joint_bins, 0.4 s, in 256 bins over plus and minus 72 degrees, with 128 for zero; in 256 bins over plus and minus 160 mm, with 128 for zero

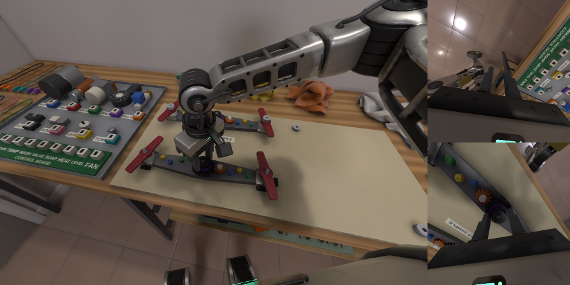R joints 99 19 -107 108 -86 74 48, 368 -26 902, 0 0 -100, -63 78 0, 38. L joints 98 97 -83 119 -83 104 -73, 300 430 1014, 0 0 -100, 100 -10 0, 24. Torso joints 399. Base. Head -10 49. Camera 116 -13 1268, 64 -11 -76, -17 -99 0

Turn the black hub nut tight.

127 128 129 128 127 129 49 88 128 128 128 128 128 128 128 56 128 128 128 128 128 128
